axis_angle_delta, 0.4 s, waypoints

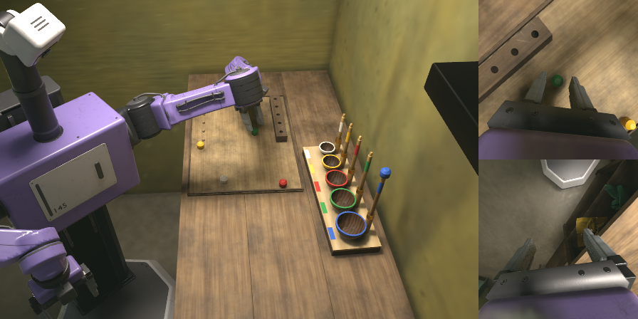R 355 -161 182, 0 0 -100, 0 100 0, 94. L 89 667 57, 41 0 -91, -1 -100 0, 46. Base. Camera 930 -194 1058, -52 49 -70, 68 73 0

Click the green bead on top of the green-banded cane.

right position: 0.0 0.1 0.0
left position: 0.0 0.0 -2.9; rotation: -0.95 -0.04 0.30 0.2
